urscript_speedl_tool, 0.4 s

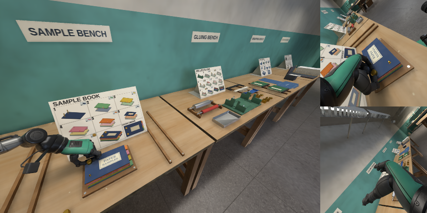R 302 -123 93, -52 -8 85, 84 -20 50, 96, tips 15 -12 123, 21 106 124, 4 106 125, -13 107 122, -28 104 102. L -307 469 276, 1 100 1, -90 1 -43, 9, tips 18 -30 106, 18 -63 108, 6 -45 70, -10 -42 62, -21 -40 56. Base. Camera 1336, 1 53 85, 100 -1 0

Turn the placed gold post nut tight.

speedl(in_tool([0.000, 0.000, 0.000, 0.00, 0.00, 0.00]), a=5) # right
rq_move(0) # right
set_thumb([0.000, 0.000, 0.000]) # right
set_index([0.000, 0.000, 0.000]) # right
set_middle([0.000, 0.000, 0.000]) # right
set_ring([0.000, 0.000, 0.000]) # right
set_little([0.000, 0.000, 0.000]) # right
speedl(in_tool([0.000, 0.000, 0.000, 0.00, 0.00, 0.00]), a=5) # left
rq_move(255) # left
set_thumb([-0.006, -0.013, -0.004]) # left
set_index([0.004, 0.014, -0.005]) # left
set_middle([0.000, 0.000, 0.000]) # left
set_ring([0.000, 0.000, 0.000]) # left
set_little([0.000, 0.000, 0.000]) # left
set_base([0.000, 0.000, 0.000])
